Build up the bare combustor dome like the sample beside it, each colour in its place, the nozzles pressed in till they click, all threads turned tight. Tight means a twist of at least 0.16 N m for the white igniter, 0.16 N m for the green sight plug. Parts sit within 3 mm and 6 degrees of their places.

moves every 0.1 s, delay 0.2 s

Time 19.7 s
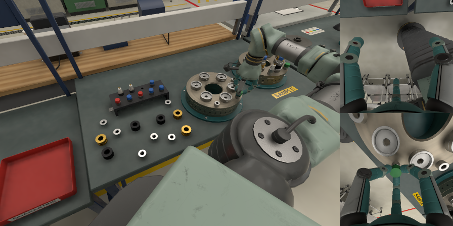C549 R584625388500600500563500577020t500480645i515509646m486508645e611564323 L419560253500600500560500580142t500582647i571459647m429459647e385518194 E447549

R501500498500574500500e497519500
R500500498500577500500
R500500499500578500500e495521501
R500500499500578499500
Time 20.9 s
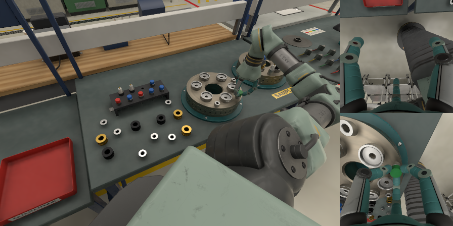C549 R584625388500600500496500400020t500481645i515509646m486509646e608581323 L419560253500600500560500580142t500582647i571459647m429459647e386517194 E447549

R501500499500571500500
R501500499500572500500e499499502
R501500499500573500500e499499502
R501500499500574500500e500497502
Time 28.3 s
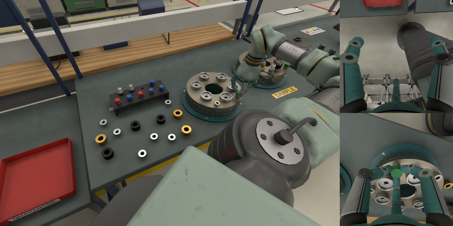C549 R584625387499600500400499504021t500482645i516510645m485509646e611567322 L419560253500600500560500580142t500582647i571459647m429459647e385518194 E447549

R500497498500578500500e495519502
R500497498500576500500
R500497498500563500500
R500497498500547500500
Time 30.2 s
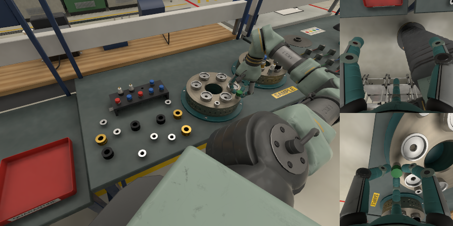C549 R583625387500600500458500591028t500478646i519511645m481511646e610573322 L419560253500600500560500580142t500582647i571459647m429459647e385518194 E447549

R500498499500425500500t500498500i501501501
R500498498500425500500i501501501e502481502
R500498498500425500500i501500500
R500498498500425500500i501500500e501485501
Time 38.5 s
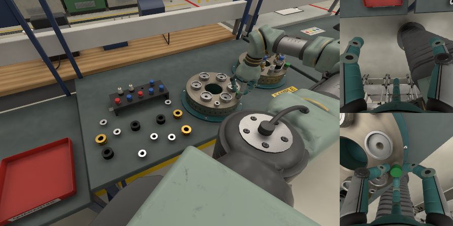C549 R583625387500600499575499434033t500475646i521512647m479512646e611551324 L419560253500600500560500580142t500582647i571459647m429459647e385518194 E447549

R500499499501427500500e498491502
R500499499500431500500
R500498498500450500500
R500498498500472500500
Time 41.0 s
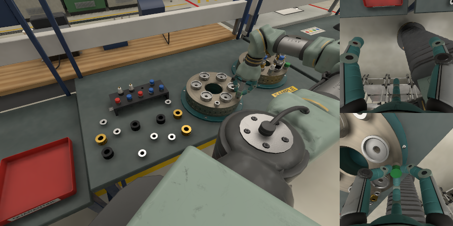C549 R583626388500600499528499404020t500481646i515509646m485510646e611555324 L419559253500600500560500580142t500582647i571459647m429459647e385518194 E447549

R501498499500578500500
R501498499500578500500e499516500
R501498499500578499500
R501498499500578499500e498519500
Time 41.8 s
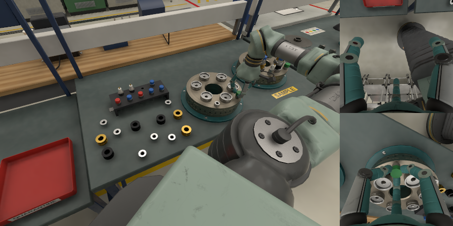C549 R583626388499600500400499491020t500482645i515509646m485510646e611566322 L419560253500600500560500580142t500582647i571459647m429459647e385518194 E447549

R501498498500558500500
R501498498500549500500e497513501
R501498497500545500500i473489483m521481483
R500498497500537500500
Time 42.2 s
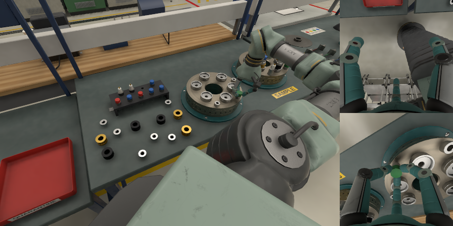C549 R583626388499600500421499561020t500482645i517507646m487511646e611570322 L419560253500600500560500580142t500582647i571459647m429459647e385518194 E447549

R500498497500527500500i470493483m518479484
R500498497500516500500
R500498498500496500500i469495483m517478484
hold
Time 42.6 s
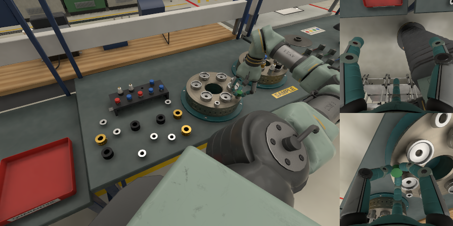C549 R584626388499600500450499586021t500482645i519504646m488512645e610573322 L419559253500600500560500580142t500582647i571459647m429459647e385518194 E447549

Ri468496483m517477484
hold
hold
R500497499t500514494i477495489m514484489
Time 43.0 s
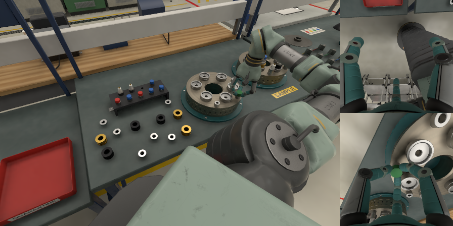C549 R584626388499600500445499583020t500482645i518506646m487511645e610572322 L419559253500600500560500580142t500582647i571459647m429459647e385518194 E447549

Rt500504499i493499498m504495498
R500496498t500499500i501500500m499500500
R501496498t500498500i502501500m498501500
R500490498t500497499i502502499m498501499
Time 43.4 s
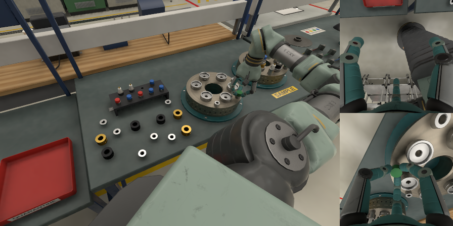C549 R584625388499600500444499583023t500480646i519506647m486511646e610571322 L419559253500600500560500580142t500582647i571459647m429459647e385518194 E447549

R499482499t500496499i503503499m496502499
R493468500500493500500t500491500i508508499m490504500
R485457501500485500500t500492501i507507500m490503501e496478512
R471453503500473500500i504506501e491475519
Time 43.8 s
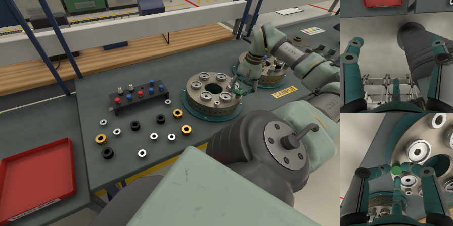C549 R583621388499600500444499583033t500475645i523509646m481514645e610569323 L419559253500600500560500580142t500582647i571459647m429459647e385518194 E447549

R458455504500464500500m496501501e485475526
R446462506500457500500e480477530
R439470506500455500500t500499500e474480535
R435478507500454500500e470485536
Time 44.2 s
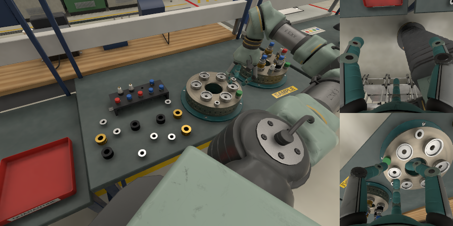C549 R571606390499600500418499558046t500470646i527515647m474516646e607561330 L419559253500600500560500580142t500582647i571459647m429459647e385518194 E447549

R434484507500455500500
R433488508500455500500
R432492507500455500500
R432495507501454500500
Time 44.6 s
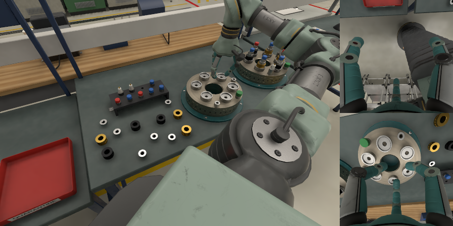C549 R550601392500600500400500510046t500469646i527515647m474516647e597556341 L419560253500600500560500580142t500582647i571459647m429459647e385518194 E447549

R432498507501454501500
R432500507500454501500
R432502508500455500500
R432504508500455500500
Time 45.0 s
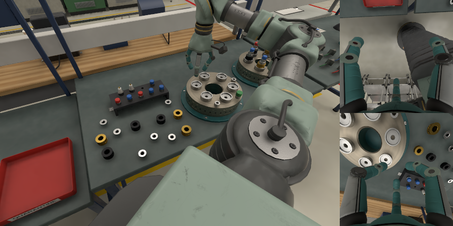C549 R528600395500600500409500458046t500469646i527515647m474516647e583554352 L419560253500600500560500580142t500582647i571459647m429459647e386518194 E447549

R432506508501455500500
R433508507501454501500
R433510507501454501500e439495519
R433512506500454501500
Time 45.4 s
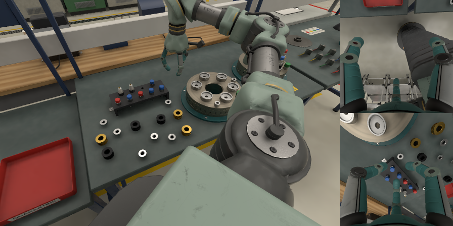C549 R505602398500600500441500419046t500469646i527515647m474516647e565553361 L420560253500600500560500580142t500582647i571459647m429459647e386518194 E447549

R434513507501455500500
R434515507501455500500
R435518507501454500500
R437523507500454501500
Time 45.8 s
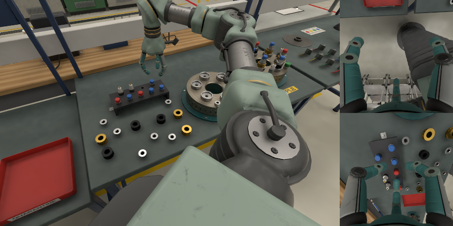C549 R484607401500600499489499401046t500469646i527515647m474516647e544551365 L420559253500600500560500580142t500582647i571459647m429459647e386518194 E447549

R440526506500455501500
R449530505501462501500
R460531503501470501500
R476529502501481500500
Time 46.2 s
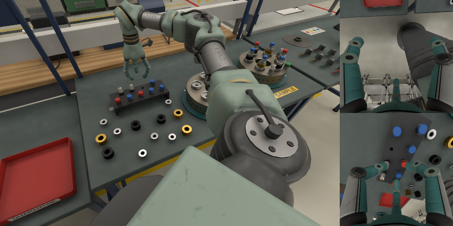C549 R464615404500600499539499408046t500469646i527515647m474516647e523554365 L420559253500600500560500580142t500582647i571459647m429459647e386518194 E447549

R488523500
R496514499
hold
hold
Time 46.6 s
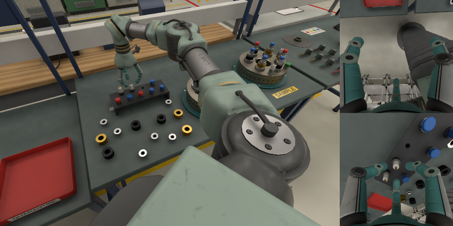C549 R457624405501600499554499416046t500469646i527515647m474516647e515558364 L420559253500600500560500580142t500582647i571459647m429459647e387518194 E447549

hold
hold
R501506498t500504500i495497500m504497500
R501515498
R502521498501500501500t500504500i495497500m504497500
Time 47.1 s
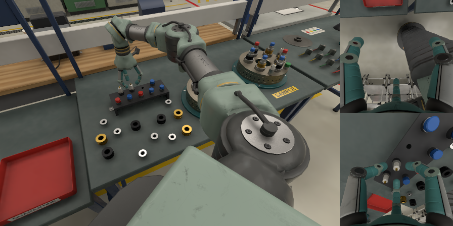C549 R457625405500600499554499416045t500470646i526515647m474515647e515559364 L420559253500600500560500580142t500582647i571459647m429459647e386518194 E447549

R501522498t500504500i495497500m504497500
R501517498t500504500i495497500m504497500
R501513498t500504500i495497500m505498500
R500507498t500504500i495497500m505498500
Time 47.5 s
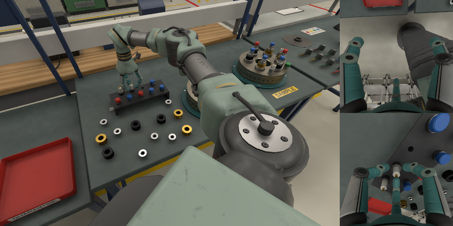C549 R457633405500600500554500416032t500475646i520511647m479512647e515563363 L420559253500600500560500580142t500582647i571459647m429459647e386518194 E447549

Rt500504500i495497500m505498500
R500501497t500504501i495497500m505497500
Rt500501500i498499499m502499499
R501500498t500508496i488494493m511493494
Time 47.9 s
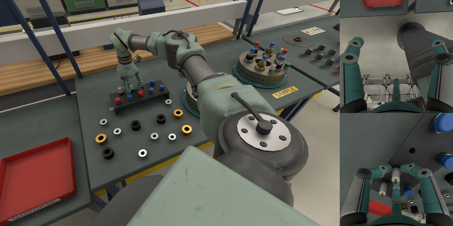C549 R457635405499600500554501416024t500479647i516509648m483510647e515564363 L420559253500600500560500580142t500582647i571459647m429459647e386518194 E447549

Rt500516491i479488486m520488487
Rt500521488i474485481m526485482
Ri475486483
R501494498t500519490
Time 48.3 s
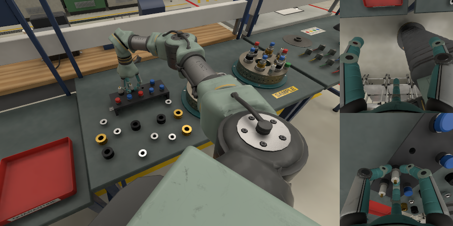C549 R457635405499600500554500416020t500481646i514508646m485509646e515564363 L420559253500600500560500580142t500582647i571459647m429459647e386518194 E447549

R501486498
R505474499500498500500
R511461499500495500500
R524453500500489500500
R538452501500484500500
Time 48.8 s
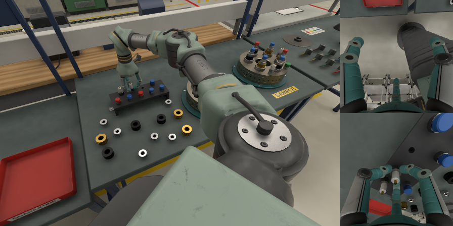C549 R458631405500600500554500416020t500481645i514508646m485509646e517561364 L420559253500600500560500580142t500582647i571459647m429459647e386518194 E447549

R550456502500480500500
R558463503500478500500
R562469504500477500500
R565474504500477500500
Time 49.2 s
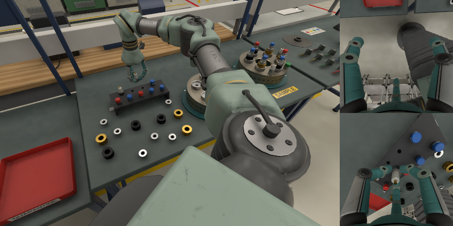C549 R470616406499600500569501427020t500481645i514508646m485509646e532552366 L420559253500600500560500580142t500582647i571459647m429459647e386518194 E447549

R566478504500476499500
R567481504500476499500
R568484504500476499500
R568486505500477500500
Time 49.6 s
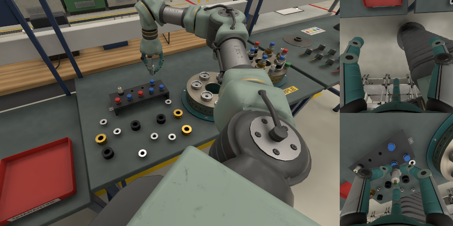C549 R491608408499600500585501448020t500481645i514508646m485509646e550549364 L420559253500600500560500580142t500582647i571459647m429459647e386518194 E447549

R569488505500477500500
R569490504500477500500
R569493504500476499500
R569494504500476499500t500519490i476485484
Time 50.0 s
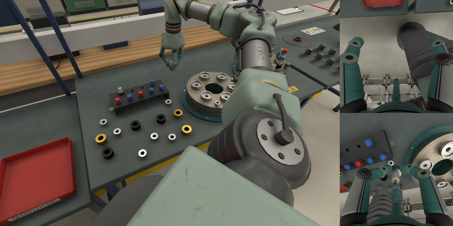C549 R513604410499600500596501472020t500481645i514508646m485509646e566549360 L420559253500600500560500580142t500582647i571459647m429459647e386518194 E447549

R569496504500477499500
R569498504500477500500
R569500504500477500500
R569502505500476500500
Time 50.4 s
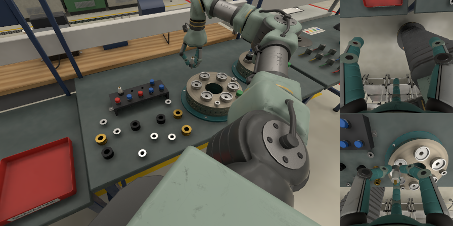C549 R536603412500600500600500498020t500481645i514508646m485509646e579552354 L420559253500600500560500580142t500582647i571459647m429459647e386518194 E447549

R569505505500476499500
R568508505500476499500
R567513504500476499500
R566517504500476500500
